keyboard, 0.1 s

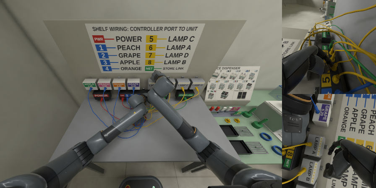R 136 365 510, 59 50 63, -68 -11 72, 16, tips 17 24 107, 26 69 109, 6 44 75, -13 40 67. L 76 545 512, 3 68 73, -97 19 -14, 0, tips 13 -48 120, 24 -50 122, 6 -44 72, -13 -41 64. Base. Camera 622, 0 70 71, 100 0 0

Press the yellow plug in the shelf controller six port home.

L> r1 thumb -1 7 1 index 1 -6 1 middle 0 0 2 ring 0 1 2
